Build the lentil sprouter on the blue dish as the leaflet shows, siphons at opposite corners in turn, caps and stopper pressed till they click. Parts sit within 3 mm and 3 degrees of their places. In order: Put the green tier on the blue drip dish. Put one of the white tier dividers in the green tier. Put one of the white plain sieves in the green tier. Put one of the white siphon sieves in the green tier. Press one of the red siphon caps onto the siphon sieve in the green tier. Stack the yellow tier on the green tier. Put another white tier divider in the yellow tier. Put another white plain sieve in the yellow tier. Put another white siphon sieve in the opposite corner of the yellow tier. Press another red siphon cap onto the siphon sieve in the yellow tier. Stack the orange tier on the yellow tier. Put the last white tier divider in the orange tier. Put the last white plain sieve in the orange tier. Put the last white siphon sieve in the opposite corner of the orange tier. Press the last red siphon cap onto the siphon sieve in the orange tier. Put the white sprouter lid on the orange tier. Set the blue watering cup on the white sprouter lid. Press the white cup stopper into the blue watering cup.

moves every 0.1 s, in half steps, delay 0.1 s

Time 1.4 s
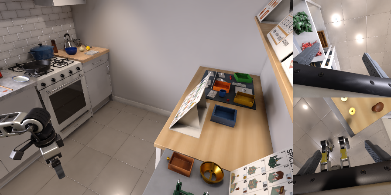C532 R448647262500600500566500425110e458603192 L417639350500600500434500575110e346597339

hold
R500496500 L500496500
R500486500e500486500 L500486500e500486500
R500470500e500470500 L500470500e500468500
R500458500e500458500 L500458500e500458500
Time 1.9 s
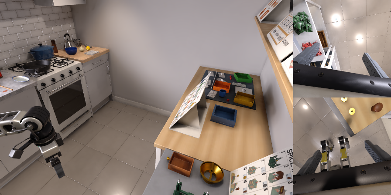C532 R448643262500600500566500425110e458600192 L417636350500600500434500575110e346594339

R500450500e499456501 L500450500e501456499
R500450500e499456501 L500450500e501458499
R500456500e500458500 L500456500e501458499
R500458500e500458500 L500458500e500458500
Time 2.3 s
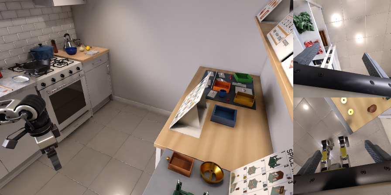C532 R448631262500600500566500425110e458591192 L417624350500600500434500575110e347585339

R500460500e500458500 L500458500e500458500
R500458500e500458500 L500458500e500458500
R500458500e500458500 L500460500e500458500
R500458500e500458500 L500460500e500458500
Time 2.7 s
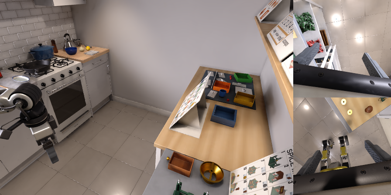C532 R448623262500600500566500425110e458581192 L417616350500600500434500575110e347575339

R500460500e500460500 L500460500e500460500
R500466500e500462500 L500464500e499462501
R500476500e503464500 L500474500e496464504
R500488500
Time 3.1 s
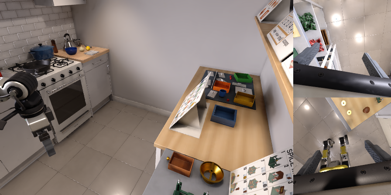C532 R448616262500600500566500425110e458573192 L417608350500600500434500575110e347567339

R500498500
hold
hold
hold
hold
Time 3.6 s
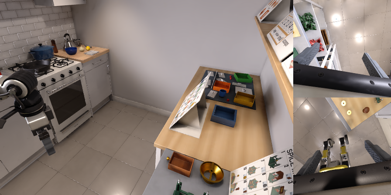C532 R448615262500600500566500425110e458572192 L417608350500600500434500575110e346566339

L500498500 B501500504
B503500512
B506500521
B509500530
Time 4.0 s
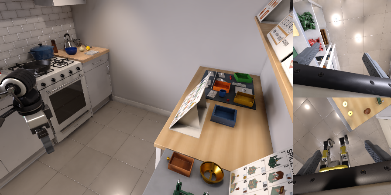C532 R448615266500600500568500427110e461572196 L414608353500600500432500573110e344566340

R500500503 B511500539
L499500501 B513501547
B515501553
B517501560
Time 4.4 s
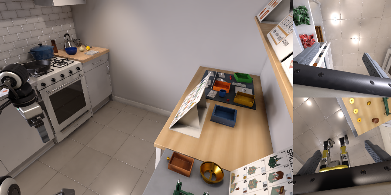C532 R446615284500600500578500437110e469572216 L401608365500600500422500563110e333566342

B518501566
L498500501 B520501571
R498500501 B521501575
B522502578
